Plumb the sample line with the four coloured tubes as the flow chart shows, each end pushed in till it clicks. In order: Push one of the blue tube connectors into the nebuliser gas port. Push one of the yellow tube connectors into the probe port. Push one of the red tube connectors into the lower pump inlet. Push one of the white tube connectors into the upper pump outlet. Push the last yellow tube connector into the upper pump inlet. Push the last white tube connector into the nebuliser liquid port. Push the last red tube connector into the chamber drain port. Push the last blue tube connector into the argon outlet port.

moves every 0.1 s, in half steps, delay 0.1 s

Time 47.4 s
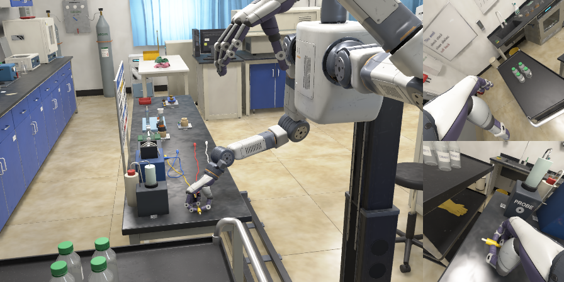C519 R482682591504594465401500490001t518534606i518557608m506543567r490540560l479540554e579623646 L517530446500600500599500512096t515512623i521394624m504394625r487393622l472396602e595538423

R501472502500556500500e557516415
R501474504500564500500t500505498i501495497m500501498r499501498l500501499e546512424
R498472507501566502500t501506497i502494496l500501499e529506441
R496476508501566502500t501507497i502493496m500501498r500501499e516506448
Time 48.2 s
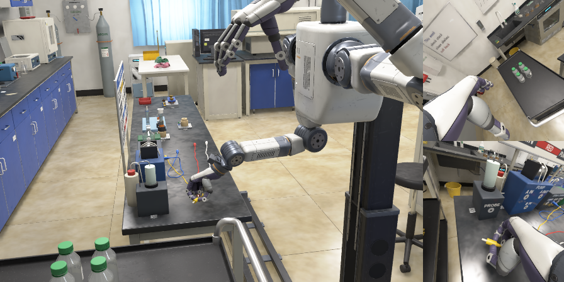C519 R480673594479593471419500559001t518535605i519557607m506545563r490542556l478542551e587626626 L517530446500600500599500512096t515512623i521394624m504394625r487393622l472396602e595538423

R485494516502566499500e443506487
R483498518500566500500e433506490
R483502518500564500500e427502492
R482504519500560500500t501508496i501491495e425500493
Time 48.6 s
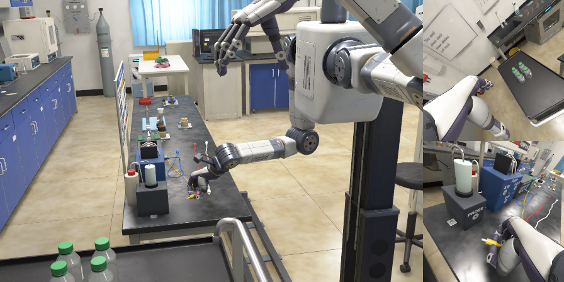C519 R477671597469594483452500588001t517535606i519557608m506545563r490543556l478542551e578627624 L517530446500600500599500512096t515512623i521394624m504394625r487393622l472396602e595538423

R480504517500552500500t502507497i501492496e429496495
R484504512500534500500t501506497i501493496e446496501
R486502505t501504499i501495498m500501500e465496506
R490500500t501504498e479498506
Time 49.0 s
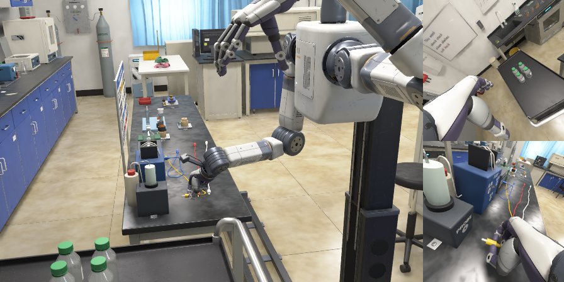C519 R474671601465593494484500599001t518535606i518557608m506545563r490543556l478542551e565627623 L517530446500600500599500512096t515512623i521394624m504394625r487393622l472396602e595538423

R493500498
R496500498i501495497
R497500500
hold
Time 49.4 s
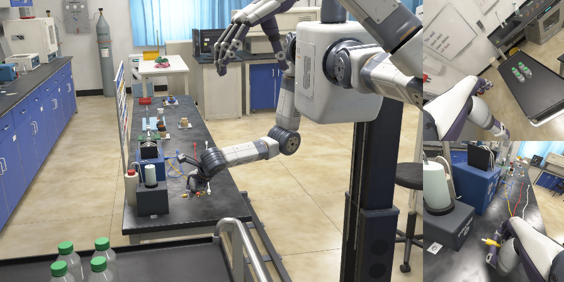C519 R472672601465593495485500599002t518534606i519557608m506545563r490543556l478542551e562627624 L517530446500600500599500512096t515512623i521394624m504394625r487393622l472396602e595538423

hold
hold
R483498498499506498500
R466498495499512496500
R455498493499512496500
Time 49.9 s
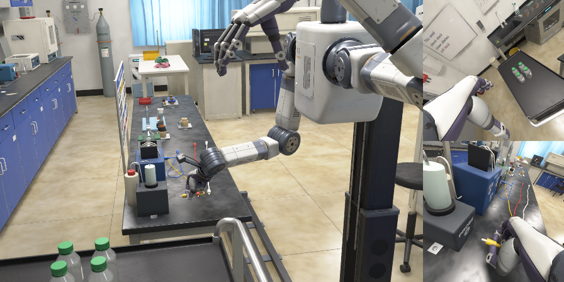C519 R470671601465594495487500599002t518534606i519557608m506545563r490543556l478542551e559626621 L517530446500600500599500512096t515512623i521394624m504394625r487393622l472396602e595538423

R461500494500510497500
R473500497
R487498500
R496498501
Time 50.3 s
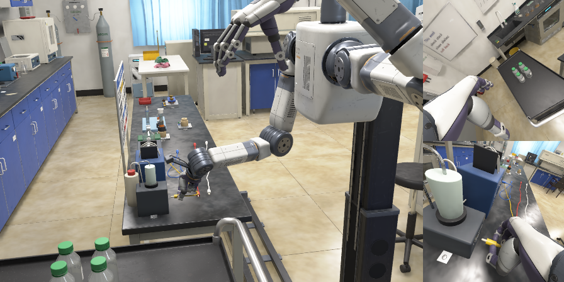C519 R464671600467594497493500600002t518534606i519557608m506545563r490543556l478542551e554625618 L517530446500600500599500512096t515512623i521394624m504394625r487393622l472396602e595538423

hold
hold
hold
R494502499
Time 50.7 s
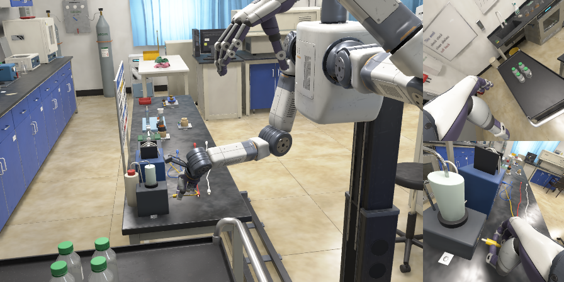C519 R463671600467594497493500600002t518534606i519557608m506545563r490543556l478542551e553625618 L517530446500600500599500512096t515512623i521394624m504394625r487393622l472396602e595538423

R492502499
R488500497
R488498497
R489498498
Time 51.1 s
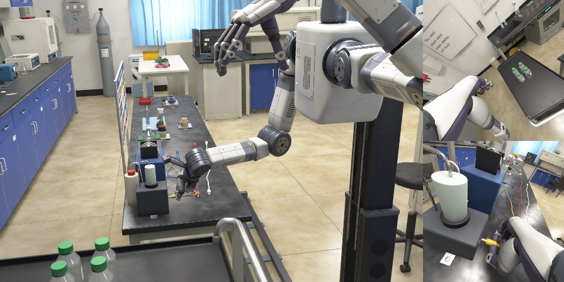C519 R462671600467594497493500600002t518534606i519557608m506545563r490543556l478542551e552625617 L517530446500600500599500512096t515512623i521394624m504394625r487393622l472396602e595538423

R492500499
R490500497501502502500i501494497
R489500498t501506498i501493496
R490500497500502500500t502507498i502492496
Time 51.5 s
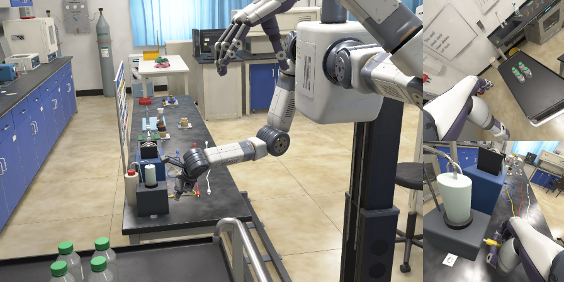C519 R461671599466594498493500600001t517534606i518557608m506545563r490543556l478542551e550624616 L517530446500600500599500512096t515512623i521394624m504394625r487393622l472396602e595538423

R492500499t502508497i502491495
Rt503509496i502490494
Rt503509496i502489494
hold
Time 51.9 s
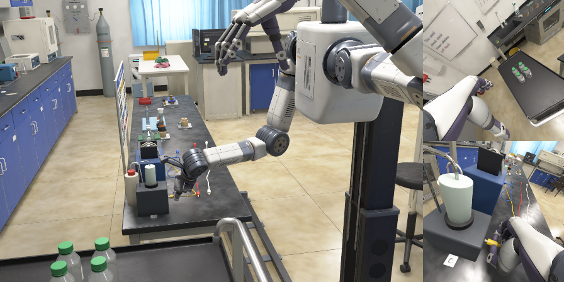C519 R460671599467594498494500600001t517535606i519557608m506545563r490543556l478542551e550624616 L517530446500600500599500512096t515512623i521394624m504394625r487393622l472396602e595538423

Rt503517491i502483488m500499501r500500501l500500501
R492498496500504500500t505526483i501475478
R492498496500506500500t506528480i503473475
R490498497500508500500t508529479i506473476
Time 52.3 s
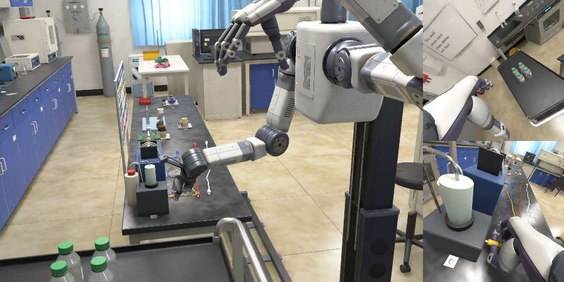C519 R460671599467594498495500600000t515536606i520557608m506545563r490543556l478542552e550624615 L517530446500600500599500512096t515512623i521394624m504394625r487393622l472396602e595538423

R487498500501508502500m500501499r499501499l500500499
R483498500501512502500
R479498498500516500500e468488487
R474500499500522500500e454482489
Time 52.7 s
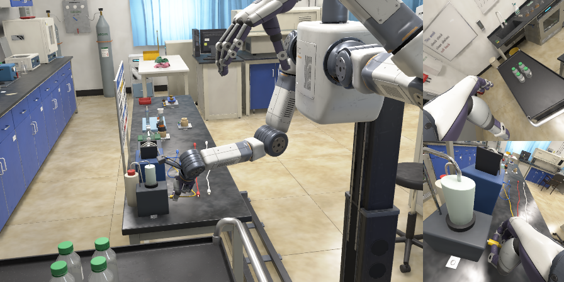C519 R459671599466594501502500600000t515536606i518557608m506545563r489543556l478542551e547623612 L518530446500600500599500512096t515512623i521394624m504394625r487393622l472396602e595538423

R469498498500528500500e440476487
R462496496498536501500t508527479i507472477e430468477
R461494494498532501500e437468475
R466496495500520503500e457476482
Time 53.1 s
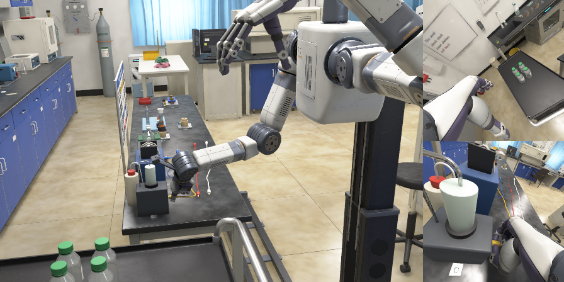C519 R458672599467594506518500598000t512538605i518557608m506545563r489543556l478542551e540620611 L518530446500600500599500512096t515512623i521394624m504394625r487393622l472396602e595538423

Re476486491
R481496494
hold
R482496496500498500500
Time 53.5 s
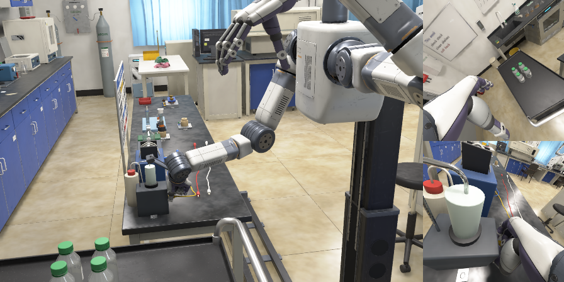C519 R456671599467594509526500597000t509539604i519557608m506545563r489543556l478542551e536618609 L518530446500600500599500512096t515512623i521394624m504394625r487393622l472396602e595538423

R488496497500488500500
R494496499500476500500
R501496502500468500500
R507496502500470500500
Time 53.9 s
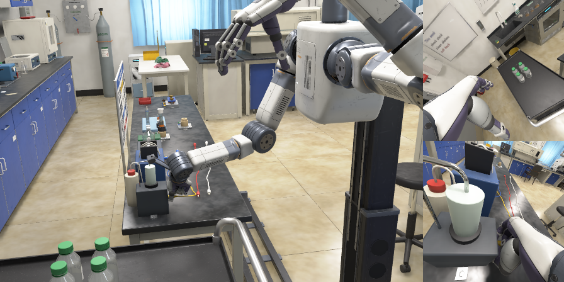C519 R456671599467594506517500599000t510538605i519557608m506545563r489543556l478542551e539620613 L517530446500600500599500512096t515512623i521394624m504394625r487393622l472396602e595538423

R506496501500480500500
hold
hold
R502498499
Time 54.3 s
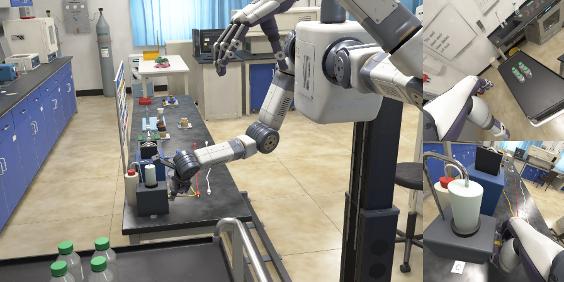C519 R457671599466594502506500600000t513538605i519557608m506545563r489543556l478542551e542621616 L517530446500600500599500512096t515512623i521394624m504394625r487393622l472396602e595538423

Rt509526478
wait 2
R500498500t507523483i505475481 L500500500
Rt503511494i502488494
R501498502t500499500i500501500
Rt501497500i500503500
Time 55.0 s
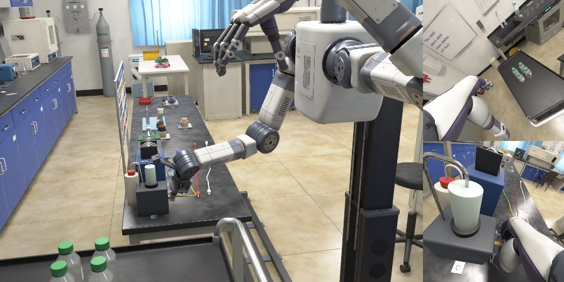C519 R457671599466594502506500600000t512537606i519557609m506545563r489543556l478542551e541621616 L517530446500600500599500512096t515512623i521394624m504394625r487393622l472396602e595538423

Rt501496499i500504499
Rt502491501i499509499m500499504r500498503l501499503
Rt504492501m500498507r500499503
Rt504496501i499504500m500498507r500498506l501498506
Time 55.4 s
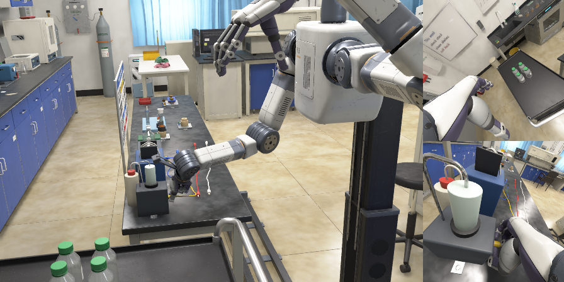C519 R457671599466594502506500600010t513529606i518565608m506545565r490542558l478541552e542621616 L517530446500600500599500512096t515512623i521394624m504394625r487393622l472396602e595538423

Rm500500506r500499504l500499504
Ri500499500m500500505l500500503
R500498500i500499500r500500502l500500502
Rt501501500
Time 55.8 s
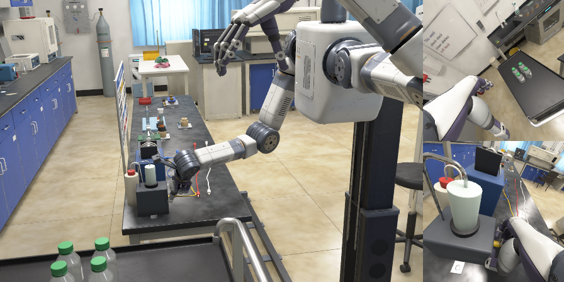C519 R457671599466594502506500600012t517527607i518567608m506543573r490541563l478540557e542621616 L517530446500600500599500512096t515512623i521394624m504394625r487393622l472396602e595538423

Rr500500502
R510490503r500500502l501500501
R522476503500498500500
R537464510500494500500
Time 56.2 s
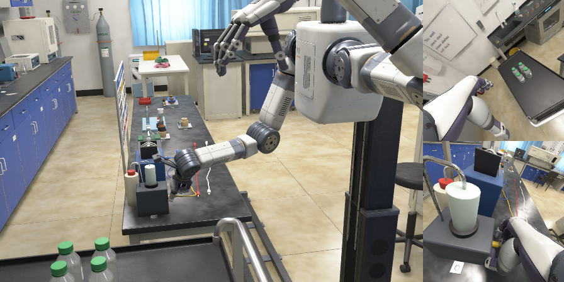C519 R458669599466594502505500600011t517528607i518566608m506543574r490541565l478539559e543622617 L517530446500600500599500512096t515512623i521394624m504394625r487393622l472396602e595538423

R546458518500488500500r500499501
R543460528500470500500
R539468536500452500500e554506602
R532478543500438500500
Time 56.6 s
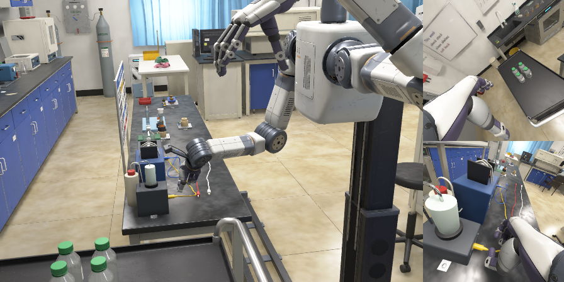C519 R466662603467594496488500599011t517528607i518566608m506543574r490540566l479540559e552624629 L517530446500600500599500512096t515512623i521394624m504394625r487393622l472396602e595538423

R527486550500434500500
R524490552498432501500
R521494552498434501500e544454637
R519498553498434501500e535438638
